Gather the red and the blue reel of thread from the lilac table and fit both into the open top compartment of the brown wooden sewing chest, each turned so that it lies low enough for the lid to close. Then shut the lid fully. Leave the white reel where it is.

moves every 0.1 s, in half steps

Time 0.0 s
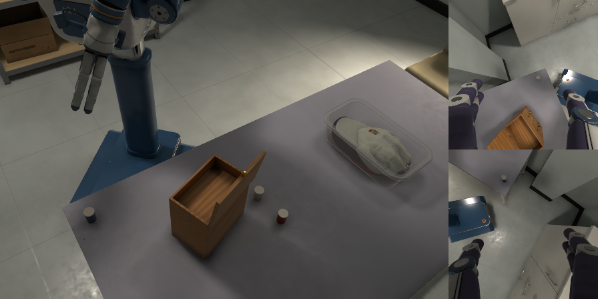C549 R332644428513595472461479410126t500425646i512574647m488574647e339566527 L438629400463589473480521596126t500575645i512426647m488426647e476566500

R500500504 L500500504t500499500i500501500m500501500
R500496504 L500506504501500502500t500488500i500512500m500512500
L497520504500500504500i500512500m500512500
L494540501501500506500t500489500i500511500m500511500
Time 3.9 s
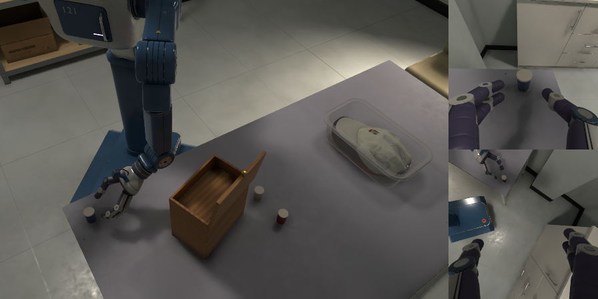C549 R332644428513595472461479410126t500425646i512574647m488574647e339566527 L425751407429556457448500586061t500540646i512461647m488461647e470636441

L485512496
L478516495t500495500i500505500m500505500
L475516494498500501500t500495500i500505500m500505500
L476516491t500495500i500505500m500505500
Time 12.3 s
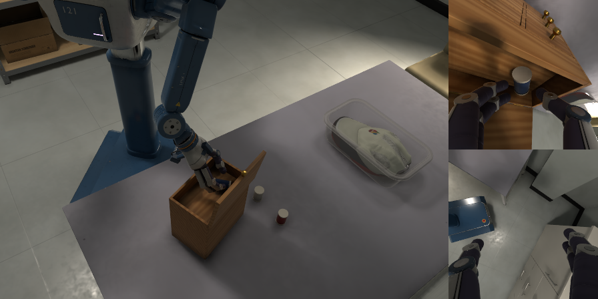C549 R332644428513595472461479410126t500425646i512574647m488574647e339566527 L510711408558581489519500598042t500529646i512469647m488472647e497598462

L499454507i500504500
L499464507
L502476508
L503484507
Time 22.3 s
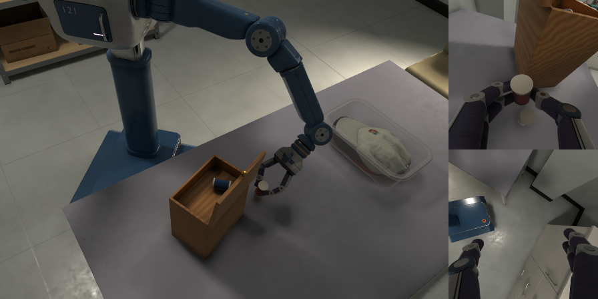C549 R332644428513595472461479410126t500425646i512574647m488574647e339566527 L544737420434562458437483576020t500517646i512479647m488481647e540645487

L464486556519534498500
L464488556520534495500
L465492558521534493500
L465492558519532493500
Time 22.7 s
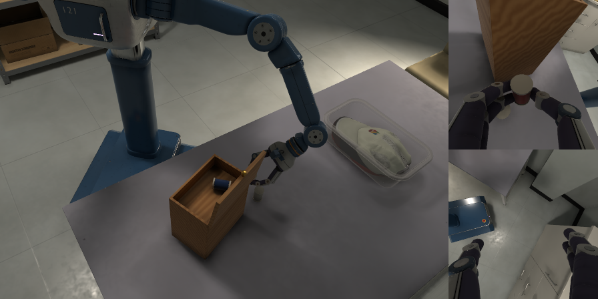C549 R332644428513595472461479410126t500425646i512574647m488574647e339566527 L537738431429569485456474586020t500517646i512479647m488481647e540643489

L468492555518532492500
L470492554520532491500
L471490556520532491500
L471490556519532489500
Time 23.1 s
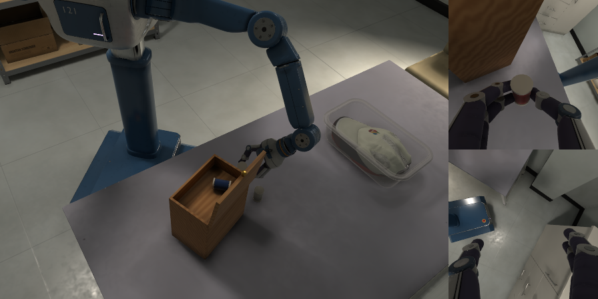C549 R332644428513595472461479410126t500425646i512574647m488574647e339566527 L532739439432573508473465590020t500517646i512479647m488481647e540641489

L473490555518530487500
L472488559518530487500
L474488558518530487500
L475486560518532487500
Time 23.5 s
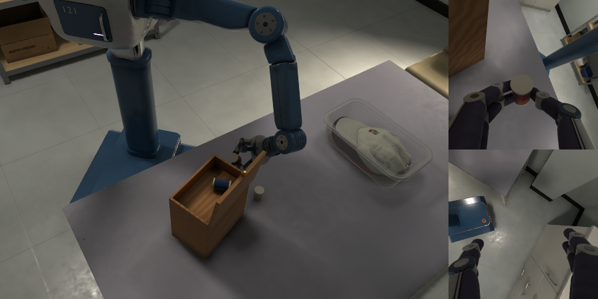C549 R332644428513595472461479410126t500425646i512574647m488574647e339566527 L526740449444576533490455589020t500517646i512479647m488481647e541640490

L475484560518530487500
L475484560517530485500
L477482559515530484500
L479478558515530484500
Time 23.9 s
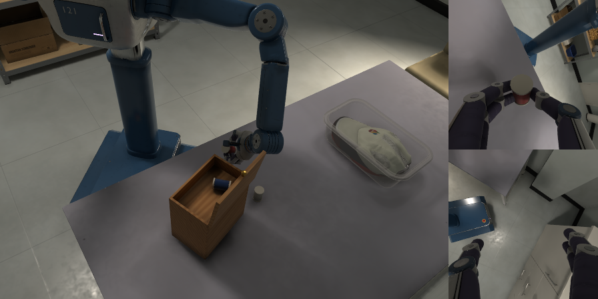C549 R332644428513595472461479410126t500425646i512574647m488574647e339566527 L521740458462576553505444583020t500517646i512479647m488481647e540638489

L480474556512530483500
L481472549509530481500
L482470542506530480500
L484466536501530479500
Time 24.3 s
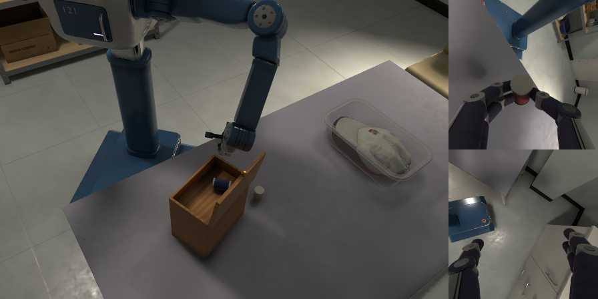C549 R332644428513595472461479410126t500425646i512574647m488574647e339566527 L515736466491576564515437576020t500517646i512479647m488481647e539635488

L486460526498530481500
L491456518493530481500
L494452507489528481500
L494446496487528482500
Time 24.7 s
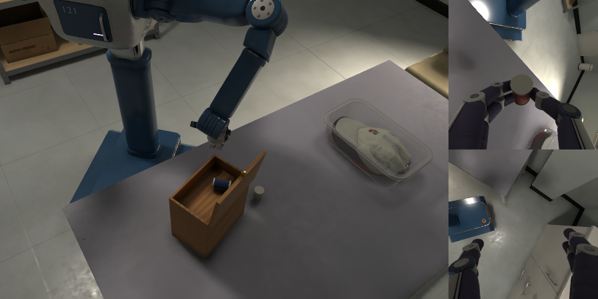C549 R332644428513595472461479410126t500425646i512574647m488574647e339566527 L512729465516580558523440577020t500517646i512479647m488481647e538629487

L496442486486526484500
L498440477483526483500
L500438471482526484500
L500436467480526485500
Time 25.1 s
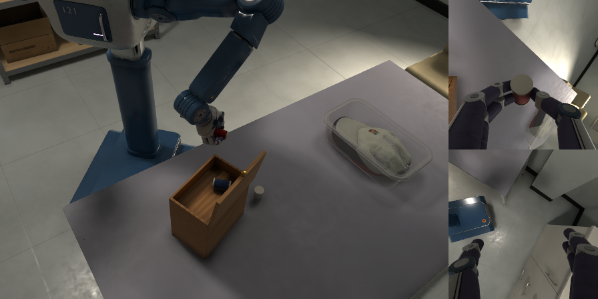C549 R332644428513595472461479410126t500425646i512574647m488574647e339566527 L510717456537584540532448579020t500517646i512479647m488481647e532616482

L501436460478524486500
L500438453476522487500
L500442447475522489500
L499446441475522489500
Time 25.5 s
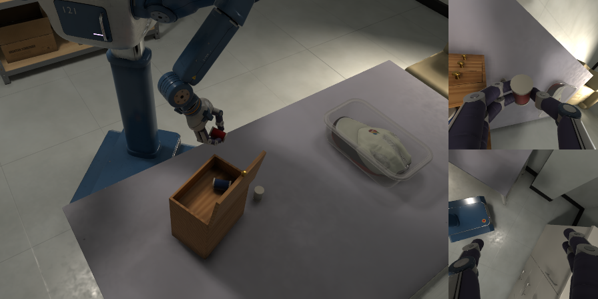C549 R332644428513595472461479410126t500425646i512574647m488574647e339566527 L508705443550585517542459581020t500517646i512479647m488481647e521601481

L498456435474522492500
L497464427471522496500
L495474418471524498500
L493484415471524500500
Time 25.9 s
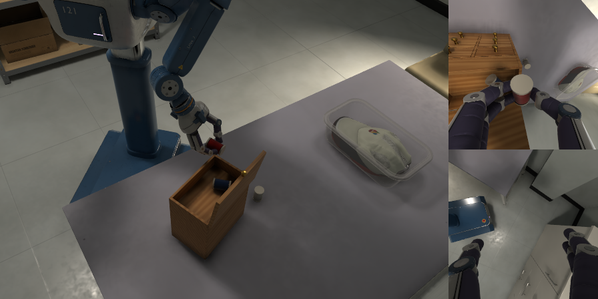C549 R332644428513595472461479410126t500425646i512574647m488574647e339566527 L506698424554584490555474579020t500517646i512479647m488481647e510590479

L492494411471524505500
L489502410473526508500
L491510420477524508500
L494514430480524509500
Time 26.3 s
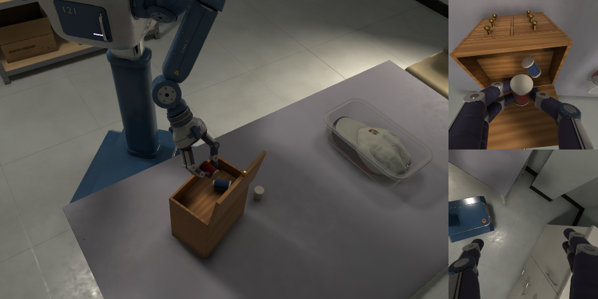C549 R332644428513595472461479410126t500425646i512574647m488574647e339566527 L502699406547582468568489573020t500517646i512479647m488481647e505590475

L494518445484520508500
L498520459487516506500
L502520477494510505500
L504518489495506504500
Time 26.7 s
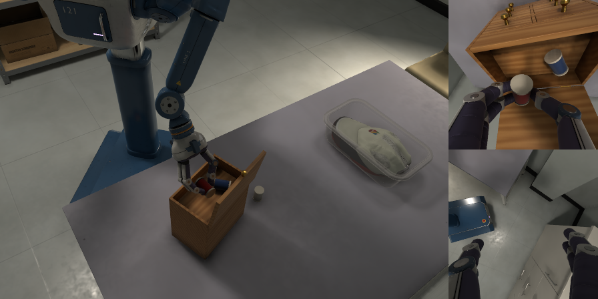C549 R332644428513595472461479410126t500425646i512574647m488574647e339566527 L500703394538581455577499564020t500517646i512479647m488481647e505593471

L506508499
hold
hold
hold
hold
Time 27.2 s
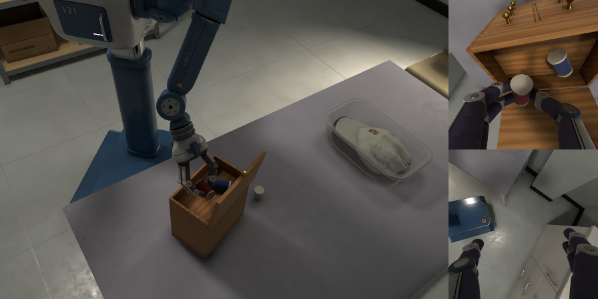C549 R332644428513595472461479410126t500425646i512574647m488574647e339566527 L500704394537581454577500563020t500517646i512479647m488481647e506594471

L509500509
hold
hold
hold
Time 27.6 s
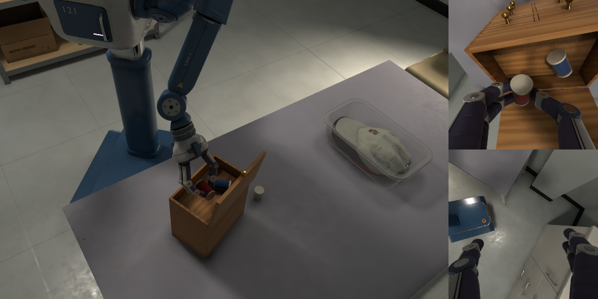C549 R332644428513595472461479410126t500425646i512574647m488574647e339566527 L501704394537581454577500563020t500517646i512479647m488481647e506595471

hold
L510510507
L513522505
L512528503
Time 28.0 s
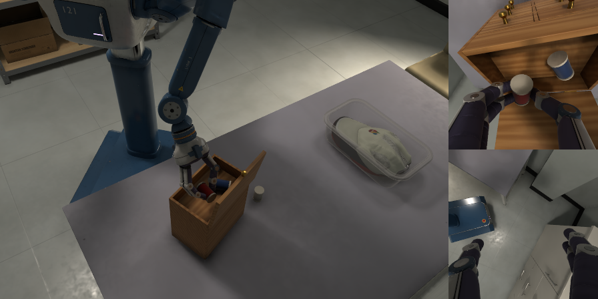C549 R332644428513595472461479410126t500425646i512574647m488574647e339566527 L501707393537581454577500563020t500517646i512479647m488481647e506596470

L512532503
L511532504
L511528504
L509524505
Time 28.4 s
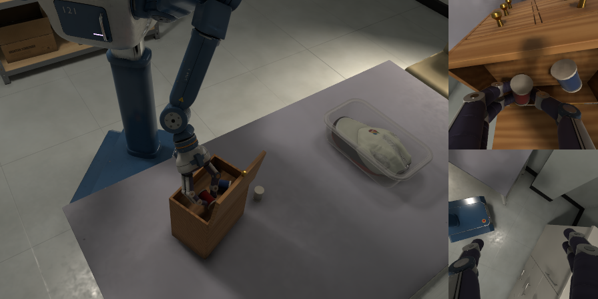C549 R332644428513595472461479410126t500425646i512574647m488574647e339566527 L502714392537581454577500563020t500517646i512479647m488481647e505600465

L507520506
L507514506
L507510506
Lt500491497i500509497m500510497
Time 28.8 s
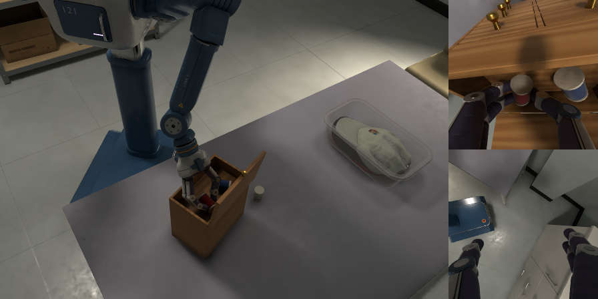C549 R332644428513595472461479410126t500425646i512574647m488574647e339566527 L503718392537581454577500563020t500517646i512479647m488481647e503602463

hold
hold
Lt500495498i500504499m500505498
Lt500499500i500499500m500499500
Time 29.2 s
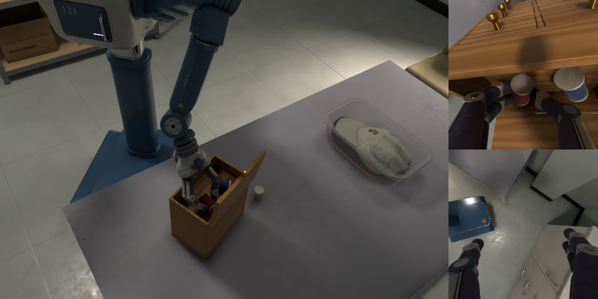C549 R332644428513595472461479410126t500425646i512574647m488574647e339566527 L503718392537581454577500563021t500518646i512480646m488481647e503602463

Lt500502500i500497500m500497500
Lt500504500i500495500m500496500
Lt500512499i500490500m500490500
Li500493500m500493500
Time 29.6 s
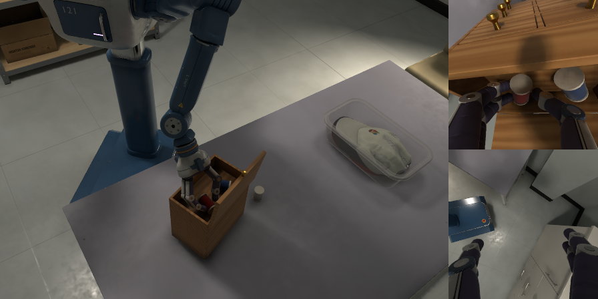C549 R332644428513595472461479410126t500425646i512574647m488574647e339566527 L503718392537581454577500563035t500525646i512472647m488474647e503602463

Lt500507500i500498500m500496500
Lt500502500
L506494508
L504484509502500499500
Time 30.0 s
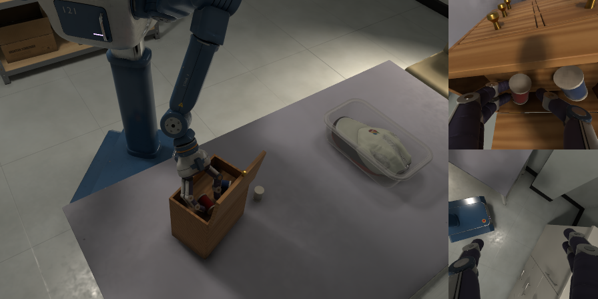C549 R332644428513595472461479410126t500425646i512574647m488574647e339566527 L503717392537581454577500563041t500529646i512472647m488472647e504602463

L503470512
L501458513
L501454513
L502458514
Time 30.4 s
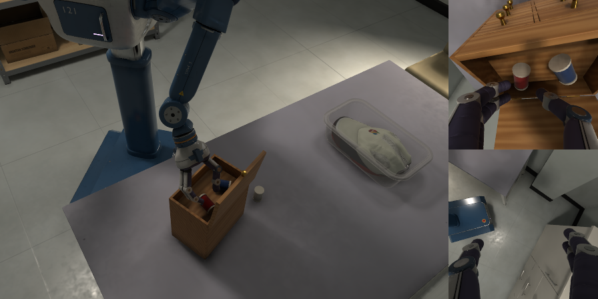C549 R332644428513595472461479410126t500425646i512574647m488574647e339566527 L502709393537581454578500563041t500529646i512472647m488472647e506598468

L505466511
L504476509
L504486509
L506492508
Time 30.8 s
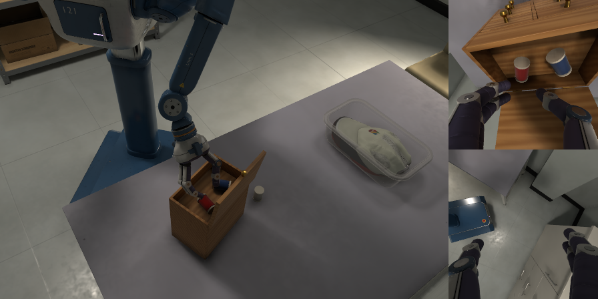C549 R332644428513595472461479410126t500425646i512574647m488574647e339566527 L501704394537581454578500563041t500529646i512472647m488472647e507595471

hold
hold
hold
L509486509503500496500t500511500i500489500m500489500
L510474511505504496500
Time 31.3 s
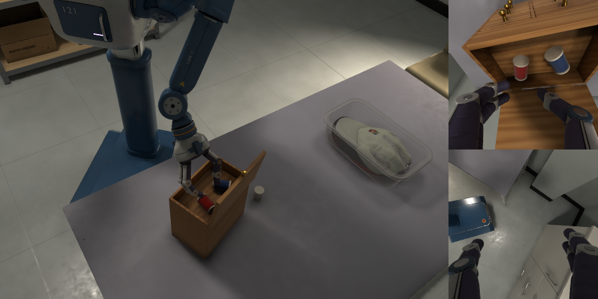C549 R332644428513595472461479410126t500425646i512574647m488574647e339566527 L501703394538581455578499563044t500531646i512470647m488470647e507594472

L510462513507510492500
L517456517512514488500
L521450517515518484500
L523446516517522483500
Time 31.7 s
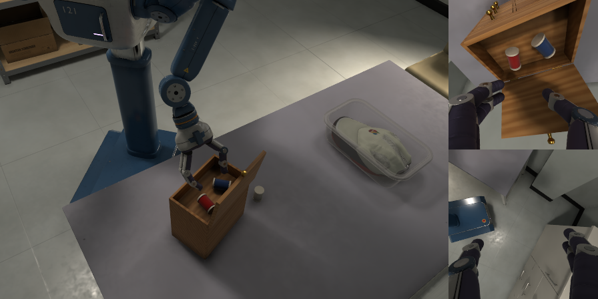C549 R332644428513595472461479410126t500425646i512574647m488574647e339566527 L504693395540581457585486551062t500540646i512461647m488461647e511592478

L525444517518522483500
L528446518520522482500
L529446515521524484500
L530448512521526484500
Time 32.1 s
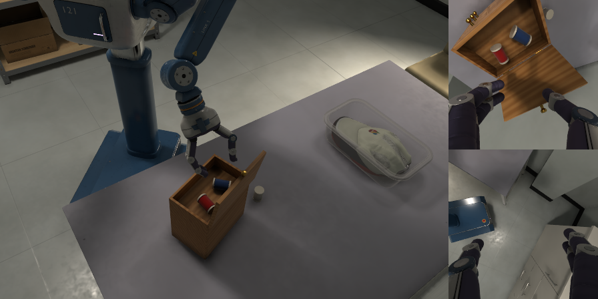C549 R332644428513595472461479410126t500425646i512574647m488574647e339566527 L508681397542582461590469532062t500540646i512461647m488461647e515590486

L534456511521526484500
L535464508519524484500
L536470501519526484500
L538474496520528486500
